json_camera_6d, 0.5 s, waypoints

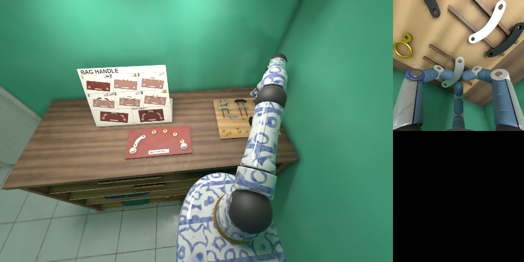R 373 -176 926, -1 56 83, -17 -82 55, 18, tips 0 -19 133, 14 8 132, -14 8 132. Base. Head -6 56. Camera 711, 0 -57 -82
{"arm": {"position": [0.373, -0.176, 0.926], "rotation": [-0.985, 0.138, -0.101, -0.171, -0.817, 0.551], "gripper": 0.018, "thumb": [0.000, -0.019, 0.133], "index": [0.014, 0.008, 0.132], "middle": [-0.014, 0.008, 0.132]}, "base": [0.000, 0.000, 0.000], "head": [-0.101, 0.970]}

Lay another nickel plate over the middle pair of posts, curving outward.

{"arm": {"position": [0.281, -0.164, 0.893], "rotation": [-0.987, 0.130, -0.097, -0.162, -0.813, 0.560], "gripper": 0.003, "thumb": [0.000, -0.015, 0.131], "index": [0.013, 0.006, 0.131], "middle": [-0.014, 0.005, 0.131]}, "base": [0.000, 0.000, 0.000], "head": [-0.101, 0.970]}
